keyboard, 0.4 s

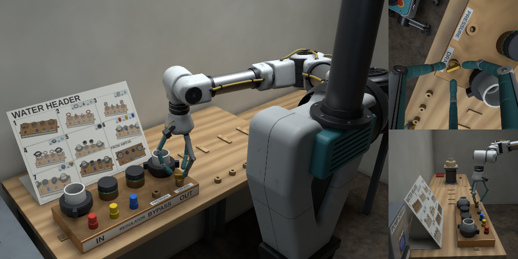R -35 688 1027, 0 100 0, -60 0 80, 38, tips 0 -24 199, 23 14 199, -21 13 199. Base. Camera 787, 1 47 88, 100 -1 0

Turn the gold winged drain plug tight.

> q49 index -3 -1 0
